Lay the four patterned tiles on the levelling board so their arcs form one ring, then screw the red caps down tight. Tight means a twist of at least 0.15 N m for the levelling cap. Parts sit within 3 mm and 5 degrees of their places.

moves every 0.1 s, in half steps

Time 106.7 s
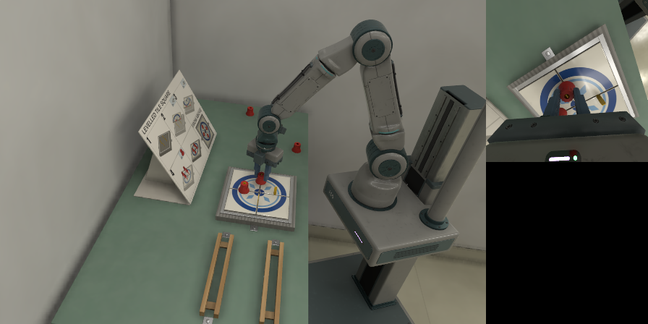C538 R528721500501600500577500437025e585596495

R500500500499612502500
R500500500499612502500
R499500502499612502500
R499500502499612502500
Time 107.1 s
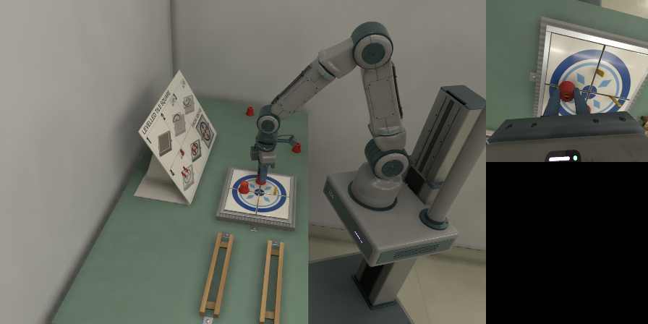C538 R528721500501600500505500400025e585596491

R499500502501612503500
R499500502501612503500
R499500502499612502500
R499500502500612500500
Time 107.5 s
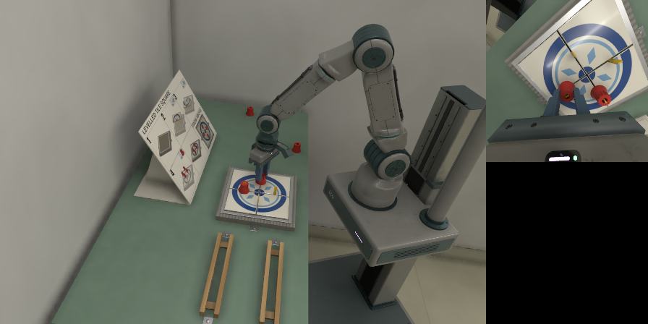C538 R528721500500600500429500429025e584596486

R499500502500612500500
R499500502499612502500
R499500502499612502500
R499500502500612500500
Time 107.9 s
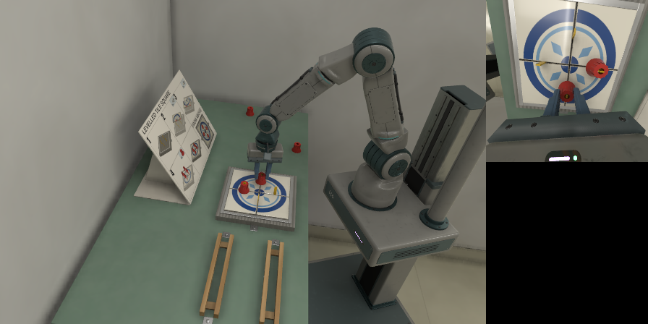C538 R528721500500600500400500504025e584597481

R499500502500612500500
R499500502499612502500
R499500502499612502500
R499500502500614500500
